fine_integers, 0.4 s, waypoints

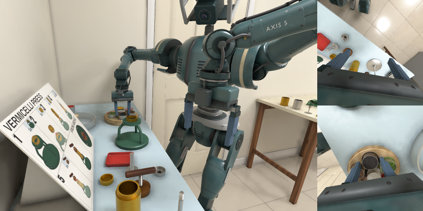R 265 -334 61, -1 0 -100, 91 -41 -1, 55. L 386 262 216, 0 0 -100, 0 100 0, 110. Base. Camera 769 489 417, -65 -69 -31, -74 67 4
26459,-33420,6130,-26318,-17088,71,5487,38639,26212,21557,-17,31412,3,11000,0,0,0

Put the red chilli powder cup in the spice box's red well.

29665,-39982,9413,-26028,-17557,55,6387,38628,26216,21558,-16,31412,12,11000,3,1,0
